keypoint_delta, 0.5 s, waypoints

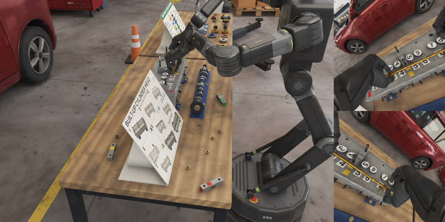R 59 687 1630, 0 100 -1, -98 1 18, 13, tips 17 27 106, 18 67 108, 7 43 74, -10 40 66, -21 39 59. L 25 690 1439, 3 99 14, 99 -1 -16, 0, tips 15 -37 124, 16 -59 125, 7 -45 62, -10 -42 56, -22 -42 51. Base. Camera 860, -1 55 84, 100 1 0

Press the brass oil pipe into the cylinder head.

R499536501504499500495499502t500500500m500501500r500500500l500500500 L500500500495500501504500500t506466483i506532483m500501500r500499500l501501500 B500500500
